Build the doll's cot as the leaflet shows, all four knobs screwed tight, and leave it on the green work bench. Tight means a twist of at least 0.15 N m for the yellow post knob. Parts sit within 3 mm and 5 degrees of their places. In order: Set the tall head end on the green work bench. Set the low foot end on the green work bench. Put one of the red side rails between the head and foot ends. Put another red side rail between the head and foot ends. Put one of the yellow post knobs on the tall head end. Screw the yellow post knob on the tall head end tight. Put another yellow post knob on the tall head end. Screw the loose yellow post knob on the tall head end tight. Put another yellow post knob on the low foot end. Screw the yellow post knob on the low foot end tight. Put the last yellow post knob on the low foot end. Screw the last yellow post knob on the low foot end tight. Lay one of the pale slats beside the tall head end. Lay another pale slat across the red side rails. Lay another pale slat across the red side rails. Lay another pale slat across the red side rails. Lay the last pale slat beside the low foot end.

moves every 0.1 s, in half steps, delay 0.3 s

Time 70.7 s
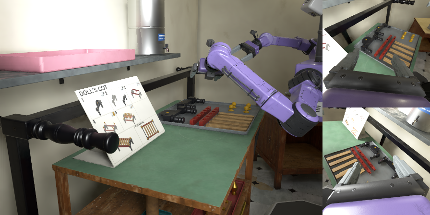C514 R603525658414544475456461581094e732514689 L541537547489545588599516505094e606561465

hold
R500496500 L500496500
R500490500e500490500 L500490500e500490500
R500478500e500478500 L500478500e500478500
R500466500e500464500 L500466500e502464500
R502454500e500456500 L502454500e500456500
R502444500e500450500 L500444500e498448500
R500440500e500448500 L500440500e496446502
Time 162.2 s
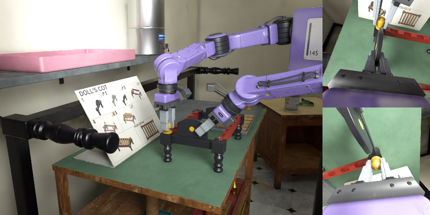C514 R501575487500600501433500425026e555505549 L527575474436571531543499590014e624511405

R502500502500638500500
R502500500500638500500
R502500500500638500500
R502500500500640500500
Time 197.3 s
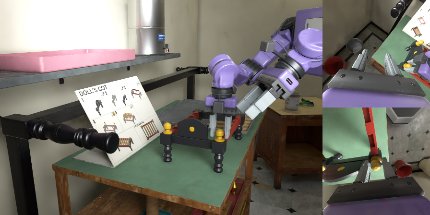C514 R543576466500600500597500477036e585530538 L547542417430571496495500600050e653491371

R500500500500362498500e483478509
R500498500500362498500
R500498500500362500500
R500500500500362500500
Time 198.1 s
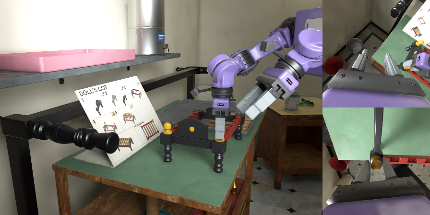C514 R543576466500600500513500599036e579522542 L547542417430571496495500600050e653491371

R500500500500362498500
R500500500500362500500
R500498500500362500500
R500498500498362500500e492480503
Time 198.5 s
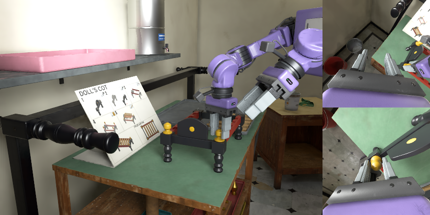C514 R543576466500600500431500572036e576517543 L547542417430571496495500600050e653491371

R500500500500362500500
R500500500500362500500
R500500500500360500500
R500498500500360498500e496482502
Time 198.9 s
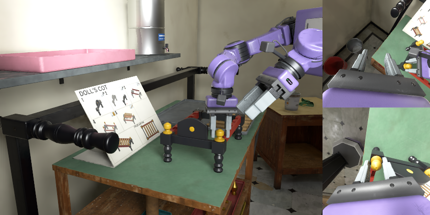C514 R543576466500600500402500481036e574511544 L547542417430571496495500600050e653491371

R500498502500362498500
R500500502500362500500
R500500500500362500500
R500500500500370500500
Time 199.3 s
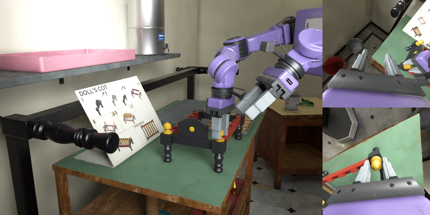C514 R543576466500600500454500411036e573508543 L547542417430571496495500600050e653491371

R500498500500410500500
hold
hold
hold
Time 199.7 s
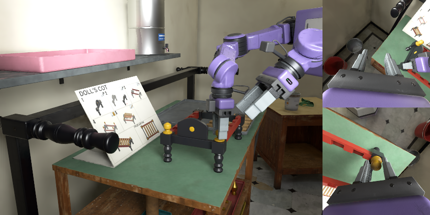C514 R543576466500600500536500407036e572504543 L547542417430571496495500600050e653491371

hold
R500500500500500500463
hold
hold
hold
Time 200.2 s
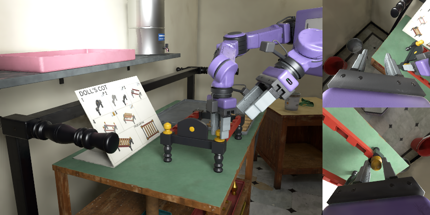C514 R543576466500600500545500411036e572504543 L547542417430571496495500600050e653491371

R500500500500526500500
R500500500500574500500e502516498
R500500500500616500500
R500500500500634500500
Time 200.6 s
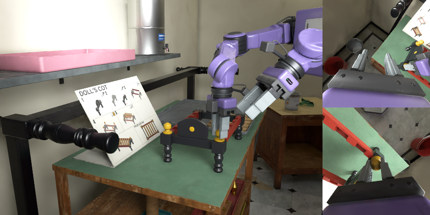C514 R543576466500600500545500411026e572504543 L547542417430571496495500600050e653491371

R500500500500638500500
R500500500500638500500
R502500500500638500500e506526501
R502500500500638500500
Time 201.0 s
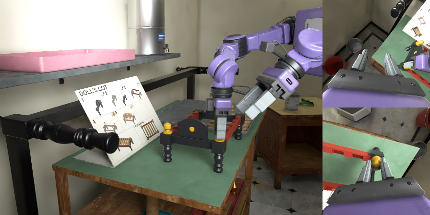C514 R543576466500600500475500403026e573507543 L547542417430571496495500600050e653491371

R502500500500640500500
R500500500500640500500
R500500500500640500500
R500500500500638500500e510526499
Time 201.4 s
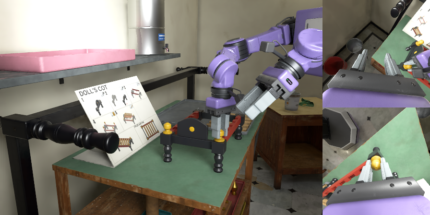C514 R543576466500600500415500448026e574510543 L547542417430571496495500600050e653491371

R500500500500638500500
R502500500500638500500
R502500500500638500500
R502500500500638500500e514530495
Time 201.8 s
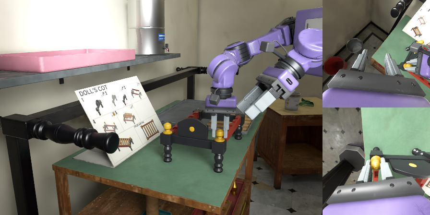C514 R543576466500600500410500544026e575516543 L547542417430571496495500600050e653491371

R500500500500640500500
R500500500500640500500
R500500500500640500500
R500500500502638500500
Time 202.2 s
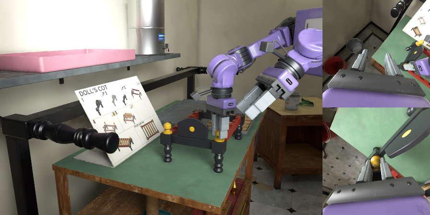C514 R543576466500600500467500594026e577519543 L547542417430571496495500600050e653491371

R502500500502638500500e521528486
R502500500500638500500
R502500500500638500500
R500500500500638500500
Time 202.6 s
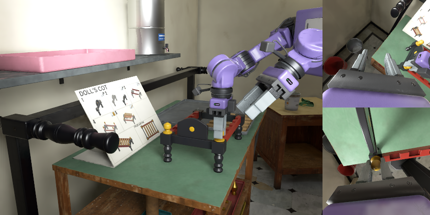C514 R543576466500600500562500578026e581525541 L547542417430571496495500600050e653491371

R500500500500640500500
R500500500500640500500
R502502500500612500500
R500502500500564500500
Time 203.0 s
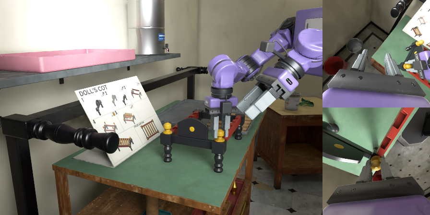C514 R543576466500600500600500501026e585530539 L547542417430571496495500600050e653491371

R502500500500522500510
R502500500500504500500
hold
hold
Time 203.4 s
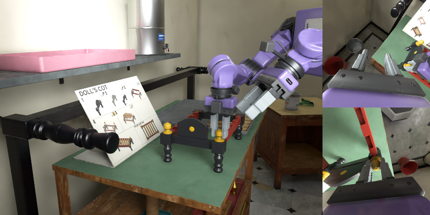C514 R543576466500600500582500443026e587532537 L547542417430571496495500600050e653491371

R500500500500472500500
R500500500500426500500
R498500500500386500500
R498500500498366500500e483482515
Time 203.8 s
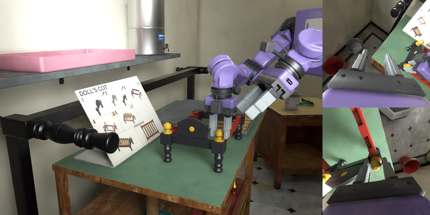C514 R544576466500600500582500443036e587532537 L547542417430571496495500600050e653491371

R498500502498362500500
R502500502500362500500
R500498500500362500500
R500500500500362500500
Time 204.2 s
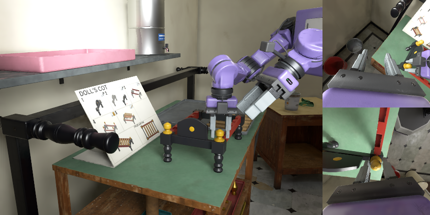C514 R543576466500600500600500499036e584529539 L547542417430571496495500600050e653491371

R500500500500360500500e485480509
R500500500500360500500
R500498500500362500500
R500498500500362500500
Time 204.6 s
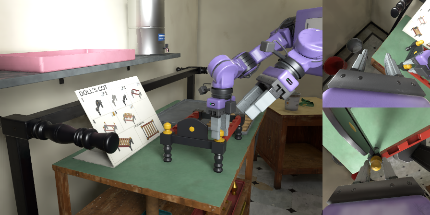C514 R543576466500600500555500584036e580523542 L547542417430571496495500600050e653491371

R500498500498362500500
R500498500500362498500
R500500502500362498500e490480503
R500500500500362500500
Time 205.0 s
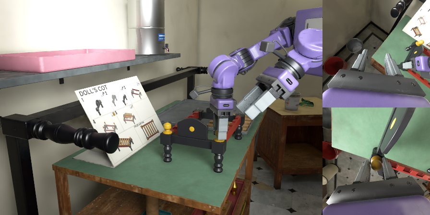C514 R543576466500600500469499595036e577519543 L547542417430571496495500600050e653491371

R500500500498362500500
R500498500500362500500
R500498502500360500500
R500498500500360500500
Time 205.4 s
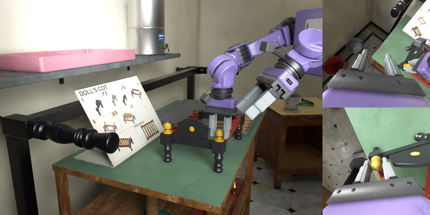C514 R543576466500600500407500536036e575514543 L547542417430571496495500600050e653491371

R500500500500362498500e496482500
R500500500500362498500
R500500500500362500500
R500500500500362500500
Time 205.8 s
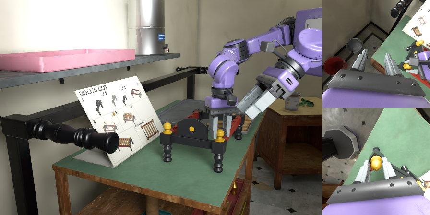C514 R543576466500600500414500449036e573509544 L547542417430571496495500600050e653491371

R500500502500362500500
R500498500500362498500e498484496
R500498500500388500500
R502500500500434500500
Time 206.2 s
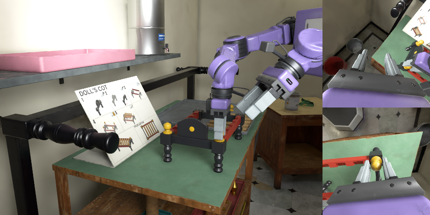C514 R543576466500600500485500401036e572506543 L547542417430571496495500600050e653491371

hold
hold
hold
R500500500500502500463
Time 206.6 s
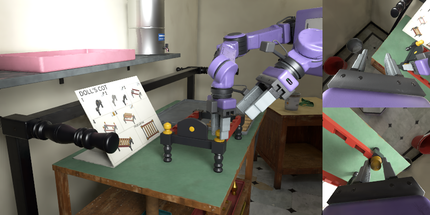C514 R543576466500600500545500411036e572504543 L547542417430571496495500600050e653491371

hold
R500500500500500500500
hold
R500500500500508500500
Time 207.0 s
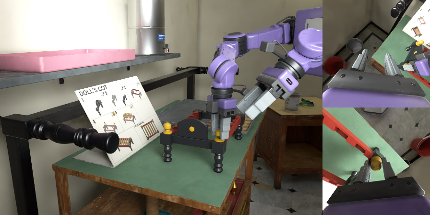C514 R543576466500600500545500411027e572504543 L547542417430571496495500600050e653491371

R500500500500550500500
R500500500500596500500
R500500500500628500500
R500500500500636500500e504520500
R500500500500638500500
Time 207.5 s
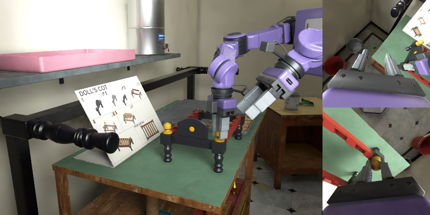C514 R543576466500600500528500404026e572505543 L547542417430571496495500600050e653491371

R500500502500638500500
R500498502500640500500e506526503
R500498502500640500500
R500500500500640500500
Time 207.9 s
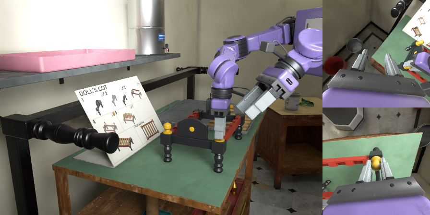C514 R543576466500600500445500416026e573508543 L547542417430571496495500600050e653491371

R500500500500638500500
R502500500500638500500
R502498500500638500500e510526499
R502498500500638500500
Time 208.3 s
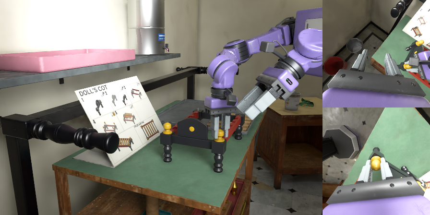C514 R543576466500600500400500491026e574513543 L547542417430571496495500600050e653491371

R500498500500638500500
R500498500500638500500
R500498500500640500500
R502500500500640500500e515528493
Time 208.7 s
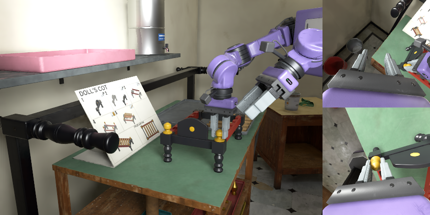C514 R543576466501600500430500571026e576518543 L547542417430571496495500600050e653491371

R502500500500640500500
R502498500502638500500
R500498500502638500500
R500498500500638500500e519528488
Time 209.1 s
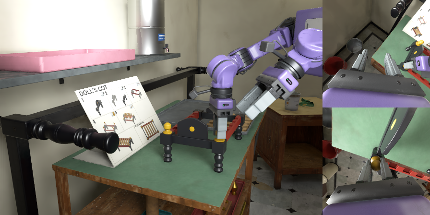C514 R543576466500600500501500600026e578521543 L547542417430571496495500600050e653491371

R500500500500638500500
R502500500500638500500
R502498500500638500500
R500498500500640500500
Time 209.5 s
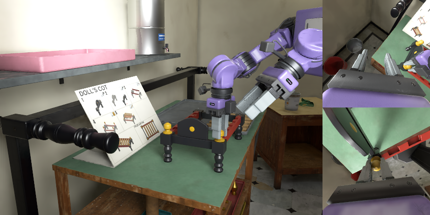C514 R543576466500600500578500562026e581525541 L547542417430571496495500600050e653491371

R500498500500632500500
R500500500500590500500
R500498500500542500510
hold
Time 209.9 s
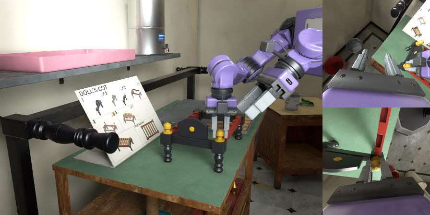C514 R543576466500600500598500478026e585530539 L547542417430571496495500600050e653491371

hold
hold
R502502500500492500500
R502500500500452500500
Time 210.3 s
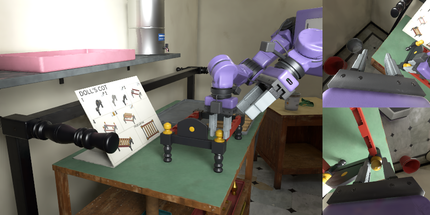C514 R543576466500600500581500442036e586531537 L547542417430571496495500600050e653491371

R500500500500408500500e489490507
R498498500500380500500
R500500502500372500500
R500500502500370500500
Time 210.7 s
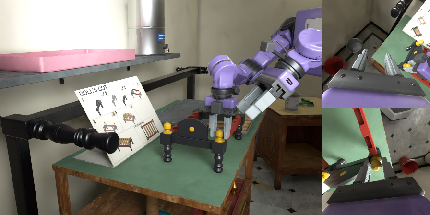C514 R543576466500600500590500457036e585530538 L547542417430571496495500600050e653491371

R500500500500370500500
R500500500500370500500
R500498500500370500500
R500500500500370500500e487480509
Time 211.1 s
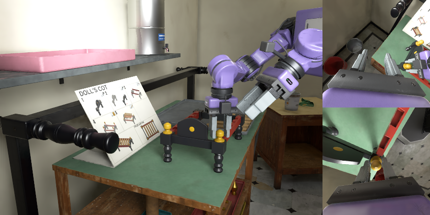C514 R543576466500600500593500537036e582527540 L547542417430571496495500600050e653491371

R500500502500370498500
R500500500500370498500
R500498500498370500500
R500498500498370500500
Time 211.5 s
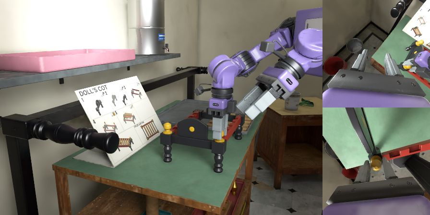C514 R543576466500600500544500590036e579523542 L547542417430571496495500600050e653491371

R500498502498370500500e489482509
R500500502500370500500
R502500500500370500500
R500500498500370500500
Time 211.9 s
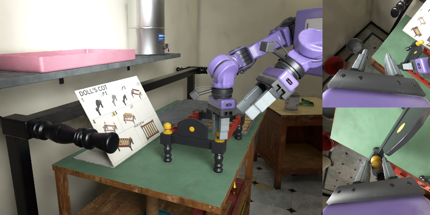C514 R543576466500600500454500589036e576518543 L547542417430571496495500600050e653491371

R500500500500378500500
R500498500500416500500
R500498500500460500464
hold
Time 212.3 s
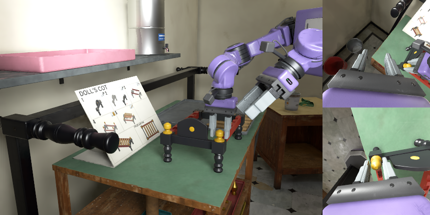C514 R543576466500600500403500525036e574513543 L547542417430571496495500600050e653491371

R500500500
hold
R500500500500508498500
R500500500500548500500
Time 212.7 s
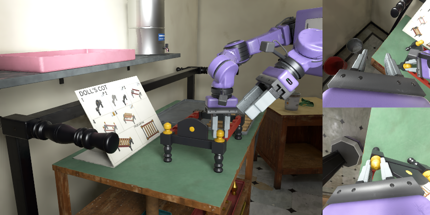C514 R543576466500600500400500498026e574512543 L547542417430571496495500600050e653491371

R500500500500592500500e508520501
R500500500500620500500
R500500500500628500500
R502500500500630500500
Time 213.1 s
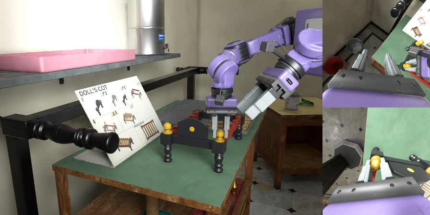C514 R543576466500600500403500525026e575513543 L547542417430571496495500600050e653491371

R502500500500630500500e512528497
R500500500500630500500
R500500500500630500500
R500500500500630500500
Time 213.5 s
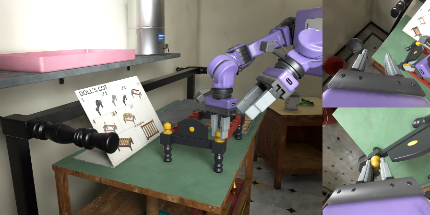C514 R543576466500600500453500588026e576518543 L547542417430571496495500600050e653491371

R502500500500632500500
R502500500500632500500e519528492
R502500500500632500500
R502500500500632500500
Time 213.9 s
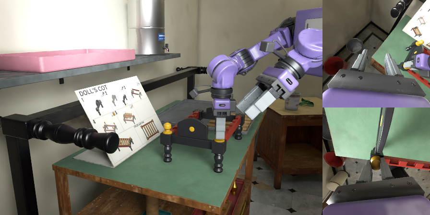C514 R543576466500600500533500594026e579522542 L547542417430571496495500600050e653491371

R500500502500632500500
R500500502500632500500
R500500502500632500500
R500500500502632500500
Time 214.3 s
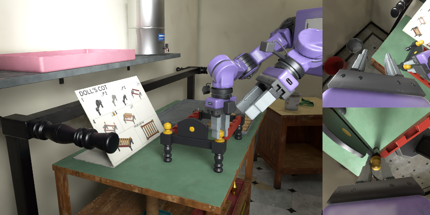C514 R543576466500600500592500538027e582527540 L547542417430571496495500600050e653491371

R502500500502624500500e524522480
R502500500500586500500
R502500500500542500500
hold
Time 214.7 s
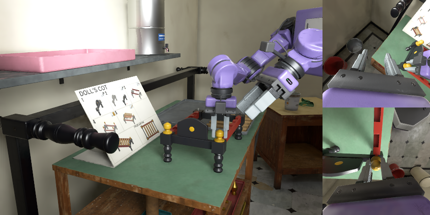C514 R543576466500600500591500458027e586531538 L547542417430571496495500600050e653491371

hold
hold
R500500500500500500518
hold
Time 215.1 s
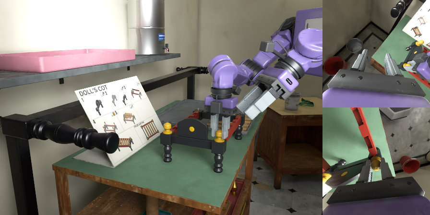C514 R543576466500600500582500442026e587532537 L547542417430571496495500600050e653491371

hold
hold
hold
hold
R500488500
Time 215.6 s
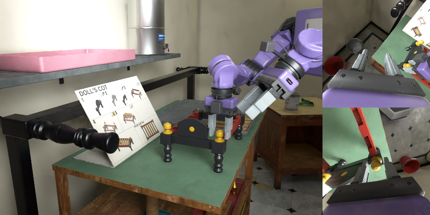C514 R543576466500600500582500442044e587532537 L547542417430571496495500600050e653491371

R500472500
R500448500
R500434502
R502440502
R500456500
R500476500
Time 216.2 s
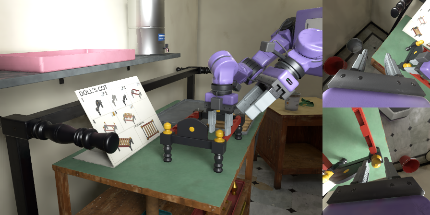C514 R543570466500600500582500442044e584529538 L547542417430571496495500600050e653491371

hold
hold
hold
B499500499
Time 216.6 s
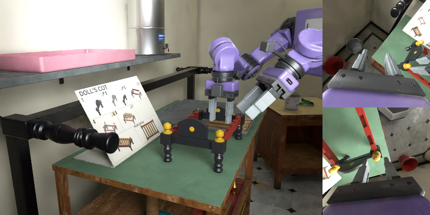C514 R543562466500600500582500442044e582526538 L547542417430571496495500600050e653491371

B493500489
B483500471
R502498504 L504496504 B475501456
L505494508 B473501453
